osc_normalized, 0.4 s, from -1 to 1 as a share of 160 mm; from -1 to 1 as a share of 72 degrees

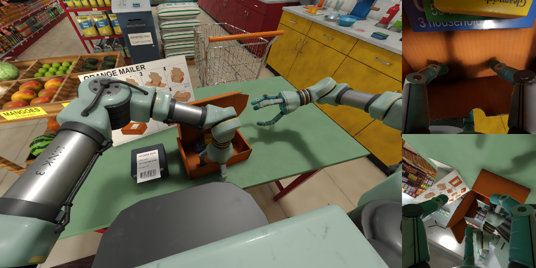R 487 -362 136, 23 89 -40, -97 25 0, 88, tips 0 -52 146, 46 26 147, -45 26 146. L 348 -153 18, -3 0 -100, 47 -88 -2, 87, tips 0 52 147, 38 -31 146, -47 -27 147. Base. Camera 95 -22 548, 62 -16 -77, -25 -97 0

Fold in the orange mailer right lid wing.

[0.000, 0.000, 0.000, 0.000, 0.000, 0.000, -0.24, 0.000, 0.000, 0.000, 0.000, 0.000, 0.000, 0.000, 0.000, 0.000, 0.009, -0.002, 0.002, 0.000, 0.000, 0.000, -0.38, 0.000, 0.009, -0.003, 0.044, 0.009, -0.004, 0.000, 0.000, 0.000, 0.000, 0.000, 0.000]
